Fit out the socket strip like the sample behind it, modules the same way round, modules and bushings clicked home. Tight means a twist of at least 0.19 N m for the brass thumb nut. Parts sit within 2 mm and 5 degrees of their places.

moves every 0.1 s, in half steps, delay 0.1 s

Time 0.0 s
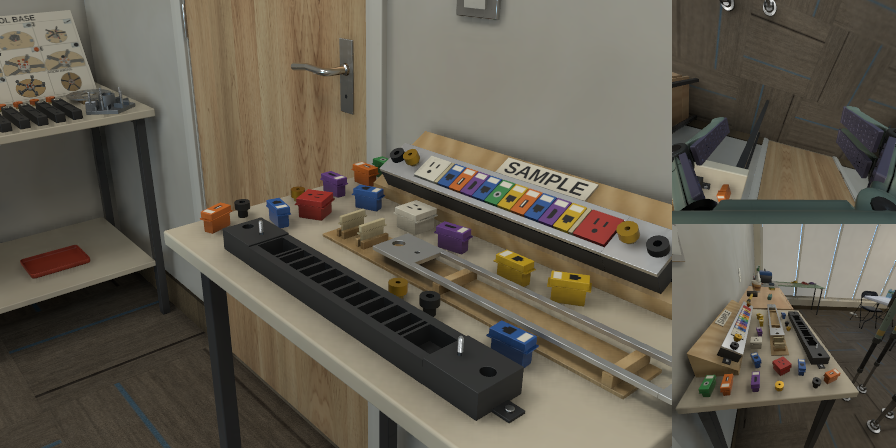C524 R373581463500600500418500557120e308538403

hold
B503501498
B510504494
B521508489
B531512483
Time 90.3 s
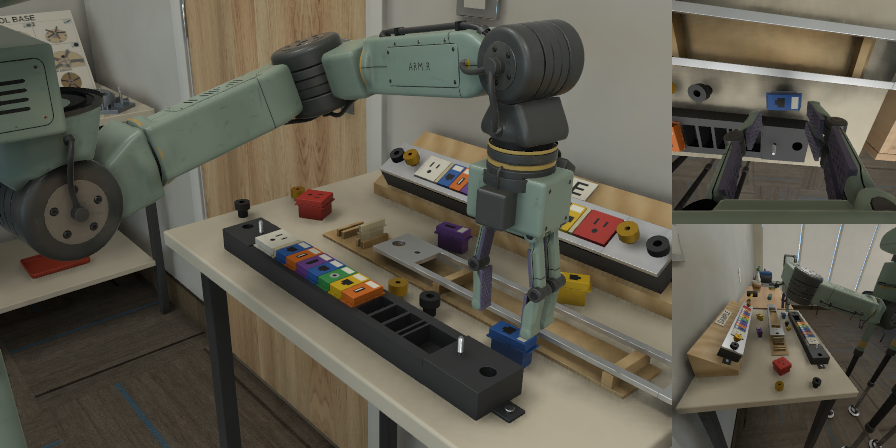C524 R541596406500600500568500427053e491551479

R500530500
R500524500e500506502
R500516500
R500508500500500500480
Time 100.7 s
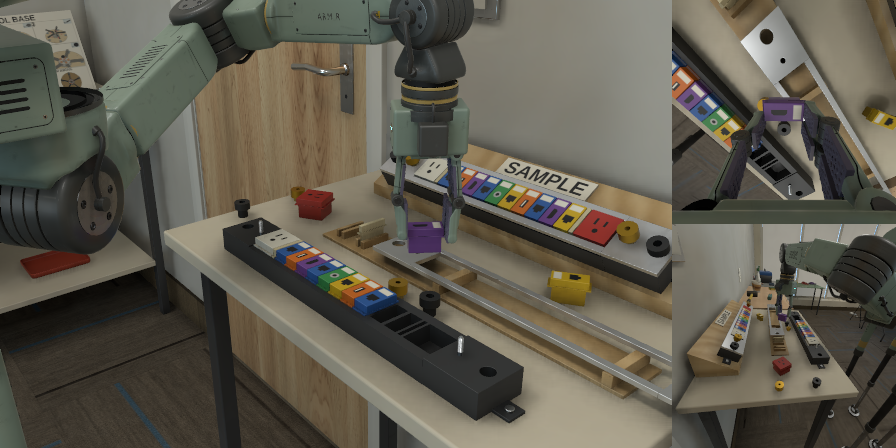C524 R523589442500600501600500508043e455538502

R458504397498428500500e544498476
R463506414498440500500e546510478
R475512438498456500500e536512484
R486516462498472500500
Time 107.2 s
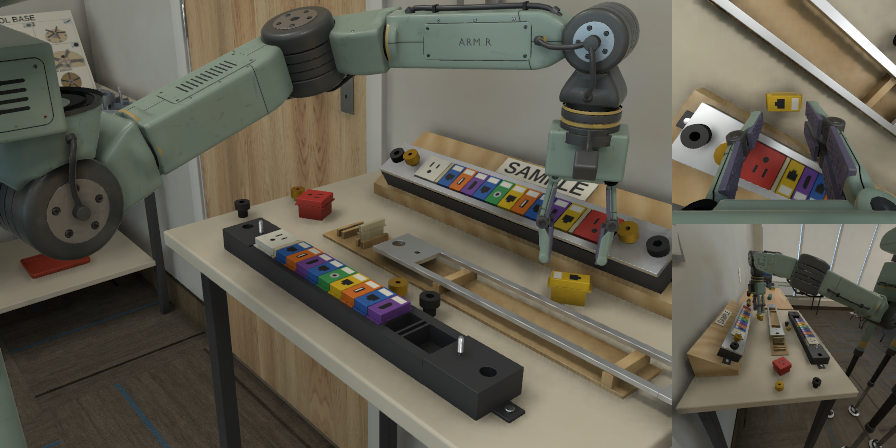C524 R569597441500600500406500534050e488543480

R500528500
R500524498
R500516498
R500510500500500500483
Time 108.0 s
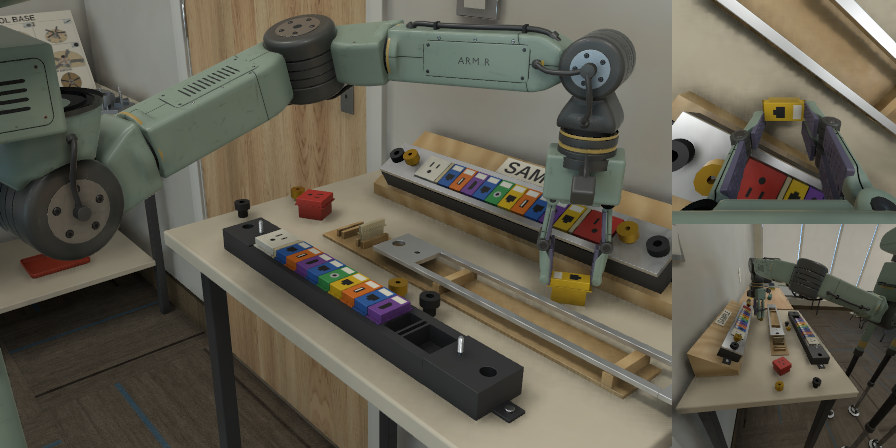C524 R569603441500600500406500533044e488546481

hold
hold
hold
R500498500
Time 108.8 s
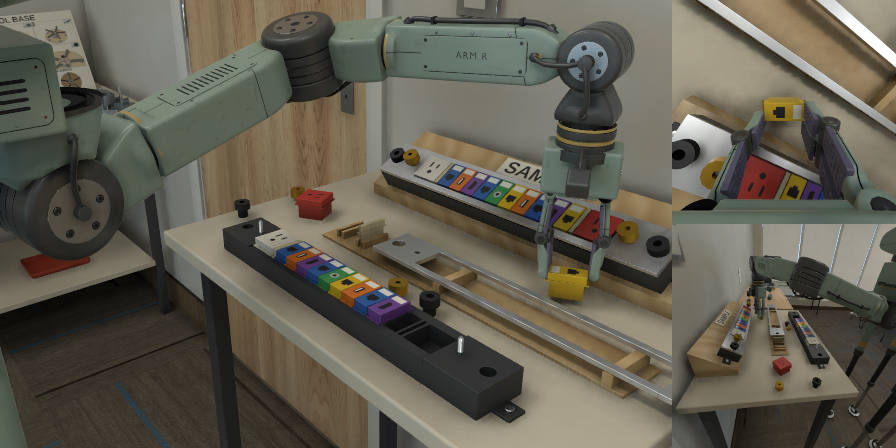C524 R567600440500600500408500539043e487545481

R436444469500574500500e471472518
R422456459500592500500e470482523
R413476455500602502500e471500529
R410492454500608502500e477512527
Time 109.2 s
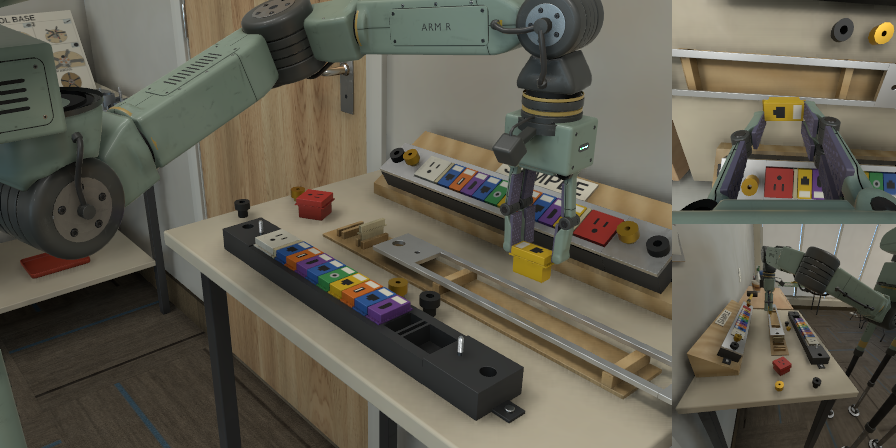C524 R551589431501600501451500587043e480540486

R410500452498610502500e483520524
R408502452498610502500e486522521
R408502452501608504500e493524516
R410500454500606502500e500526510
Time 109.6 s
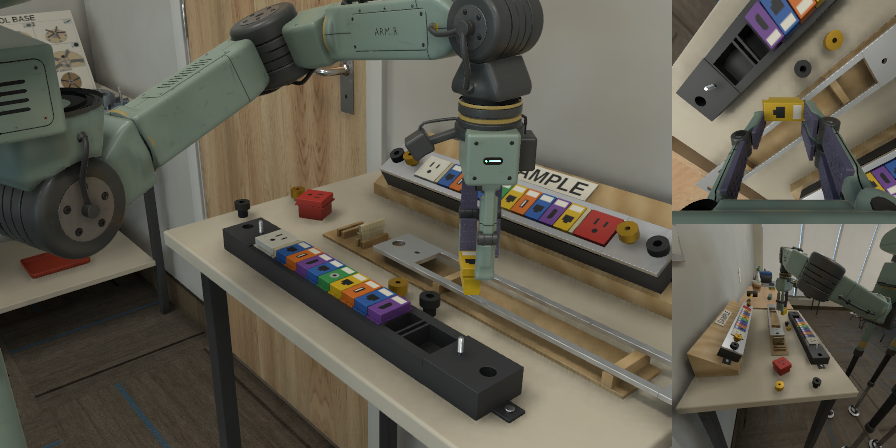C524 R532589422501600500527499596043e477544491

R419504458500596502500e504528507
R433506465498580502500e505520503
R454512475498556502500e498504502
R472514485500534502500e492484502
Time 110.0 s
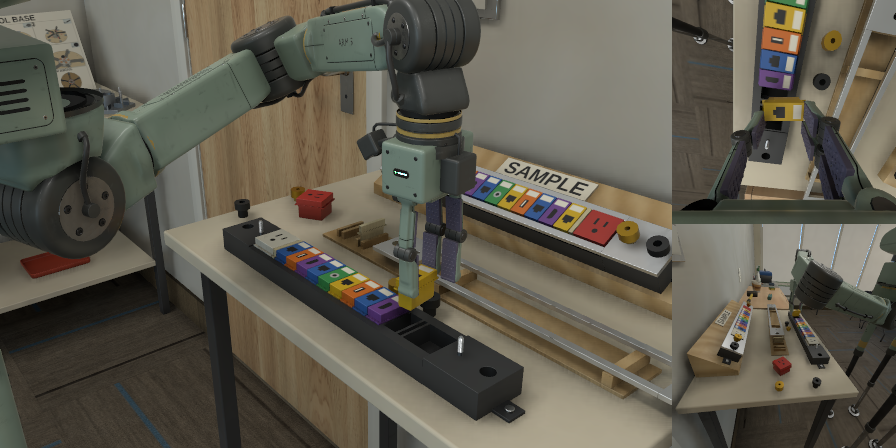C524 R519590414501600500575500566043e477547492

R486512493500516502500e494484499
R495508497
hold
hold
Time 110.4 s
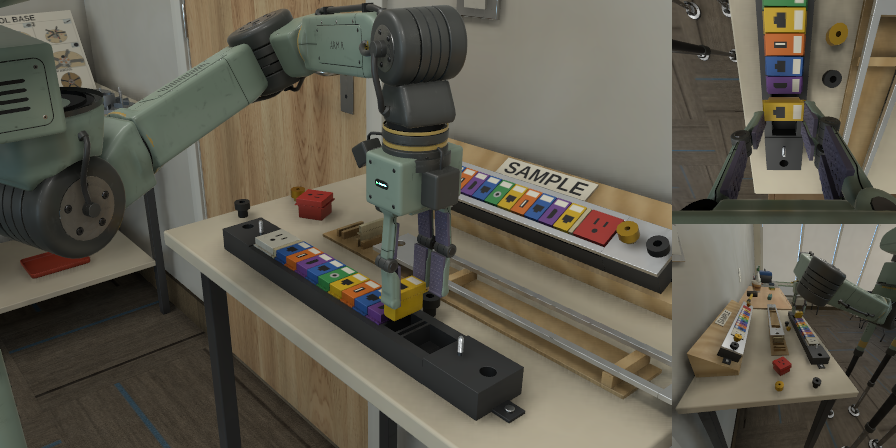C524 R517592413500600500580500561043e476546492

hold
R502506500
R502512500
R500514500
R500514500
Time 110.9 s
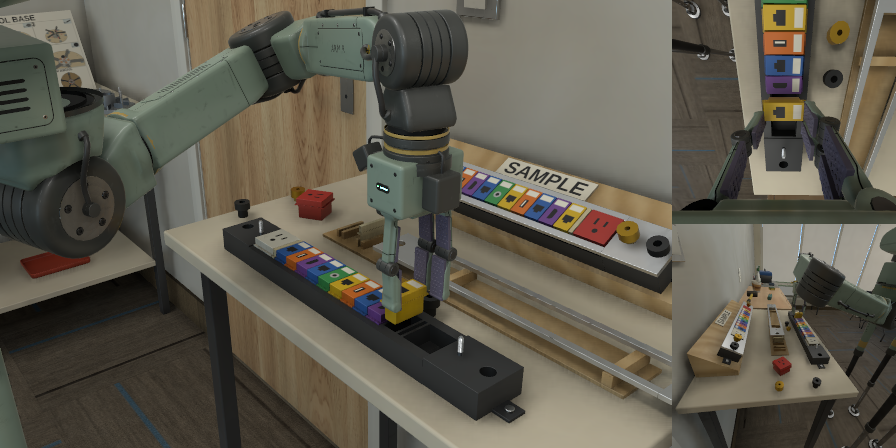C524 R517594413500600500580500561043e476546492

R500518502
R500518500
R500512500
R500504500500500498500
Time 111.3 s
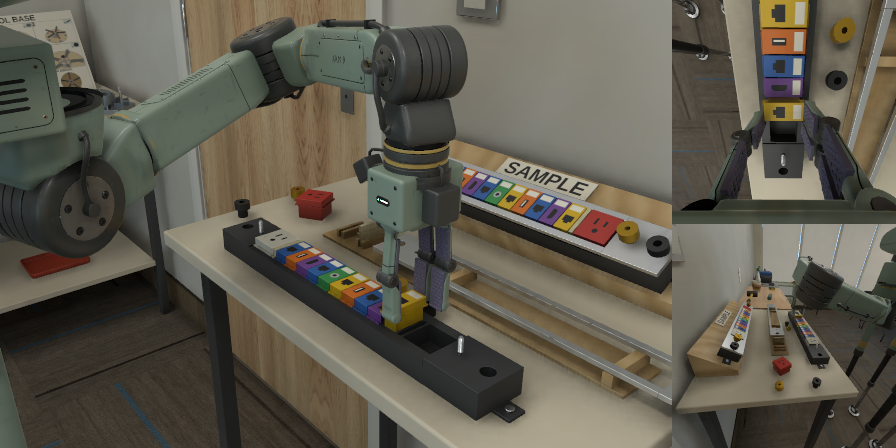C524 R517597413499600500579500561043e476548493

hold
hold
R502514500
R502524500
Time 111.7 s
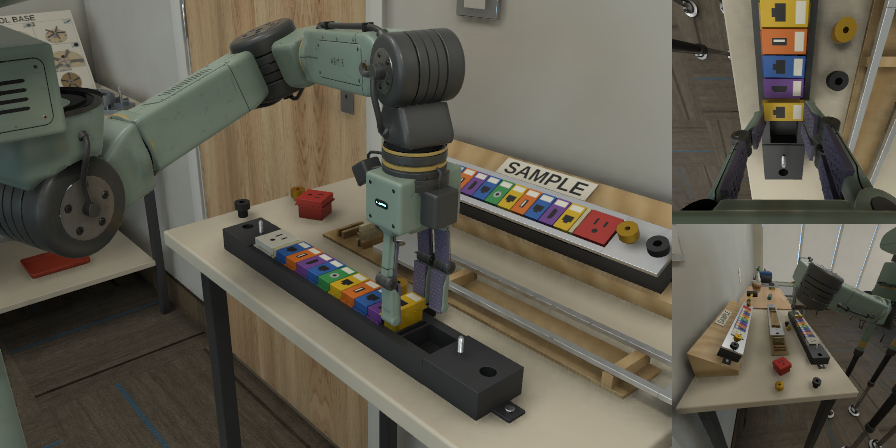C524 R517597413500600500580500561043e476548493

R502530500
R502530500
R502534500
R502534500e497514507
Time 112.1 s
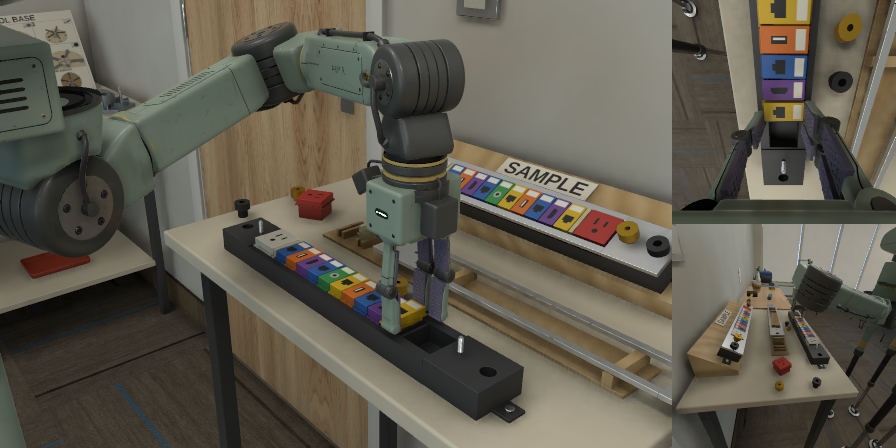C524 R517601413500600501580499561043e477550493

R502530500e497508505
hold
R502520500
R502510500
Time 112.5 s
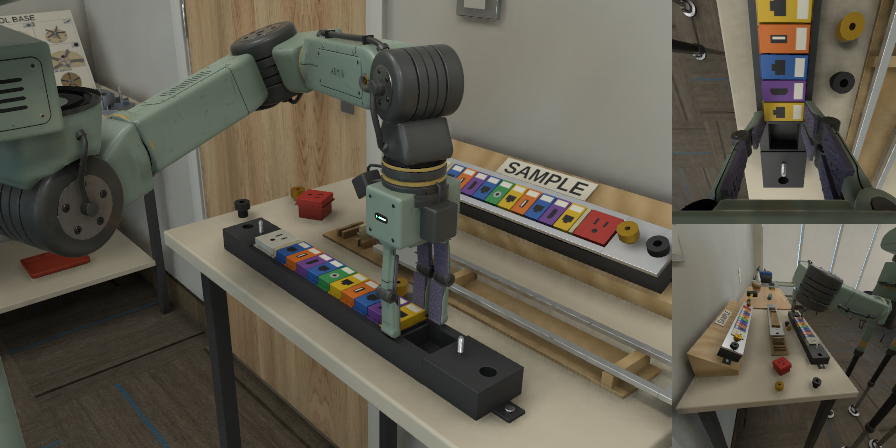C524 R517601413500600501580499561043e476550493

R502502500
R502496500
hold
hold
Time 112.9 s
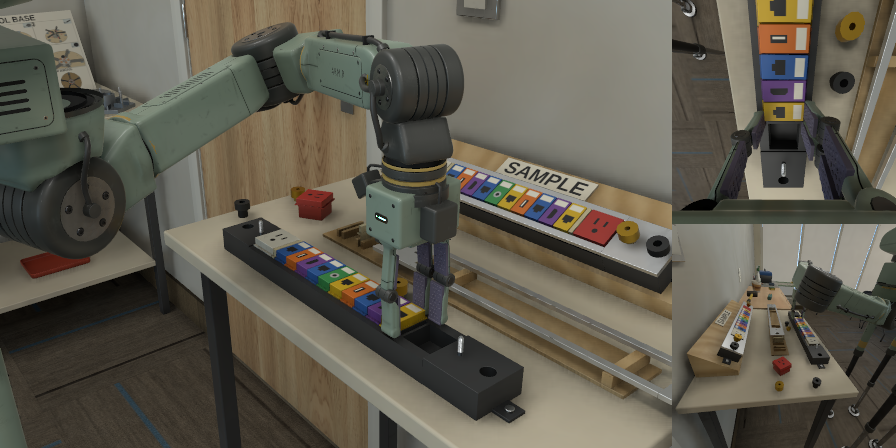C524 R517601413500600501580499561043e476550493

R502498500
R502500500498500500510
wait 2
R500502500
R500500500
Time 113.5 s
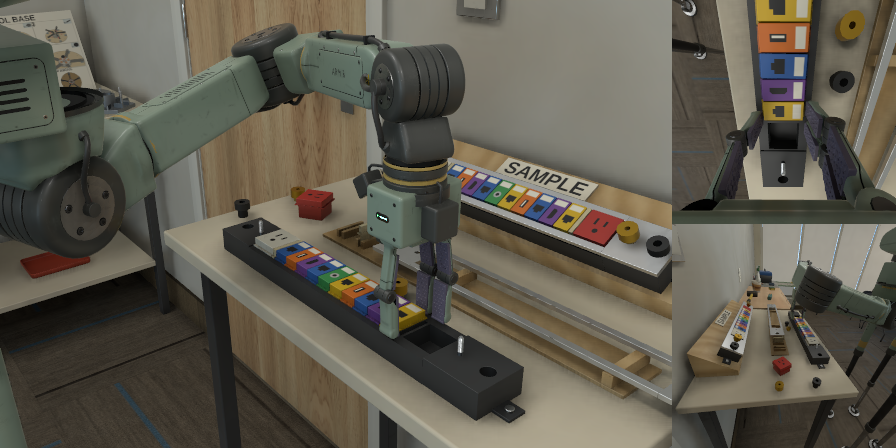C524 R517601413500600500580500561054e476550493

R500492500
R499480504
R498462521
R496448540
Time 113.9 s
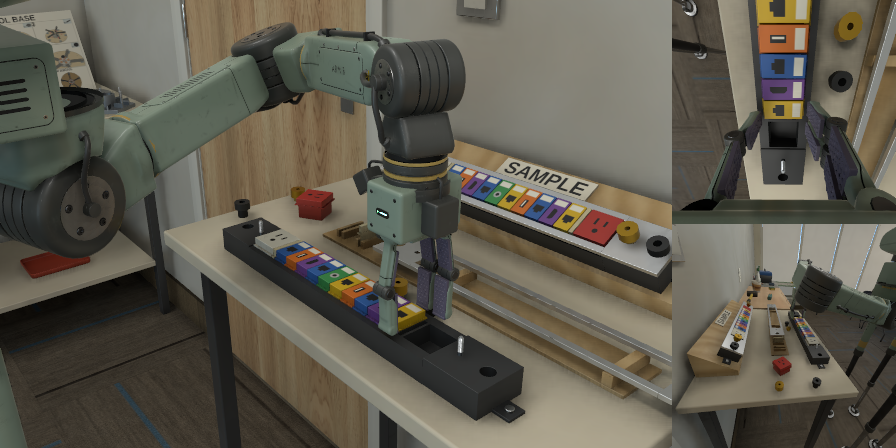C524 R517599413500600500580500561053e476549493

R494450567e449488531
R490464588e433496541
R490480608e410486546
R488492619e397488546
